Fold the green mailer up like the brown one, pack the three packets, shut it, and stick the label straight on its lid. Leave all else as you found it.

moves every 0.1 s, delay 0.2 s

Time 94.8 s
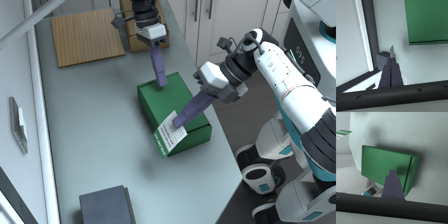C553 R498728442522585452464553577000e530676532 L508706394437573474567569529000e567639339

L496507549501499497500
L487510548
L482511546501500500500
L484509535e491508535
L492504516
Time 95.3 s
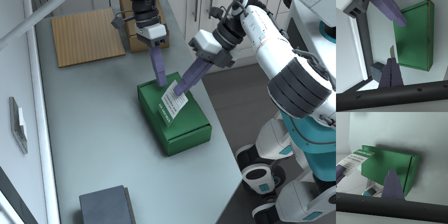C553 R498728442522585452464553577000e530676532 L506710421442577473570564532000e557638365

hold
hold
L499500500
R500504500 L499501500
R500510499500500499500 L499504500
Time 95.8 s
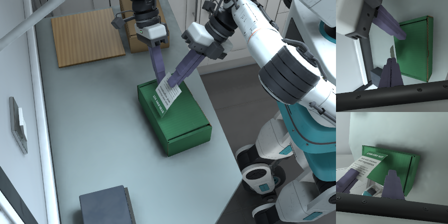C553 R498728442522585452464553577000e530676532 L503711427442577473570564532000e555640374

R500515498 L499505499
R500516498 L499506500
R500512499 L500508500
R500508500 L502513501
L505516502
